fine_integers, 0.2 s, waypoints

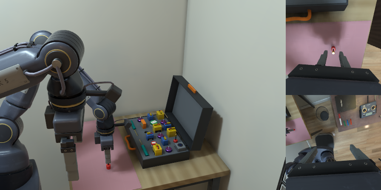R 366 -254 1255, 0 0 -100, 0 -100 0, 110. L 420 207 865, 0 0 -100, 5 -100 0, 38. Base. Camera 444 -771 1669, 10 87 -47, 99 -12 0
36550,-25396,125507,-31404,-3,18,11000,42049,20671,86507,31393,794,33,3840,0,0,0

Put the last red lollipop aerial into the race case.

36583,-25369,125507,-31406,-1,10,11000,42083,20710,83473,31400,791,-22,3840,2,0,0
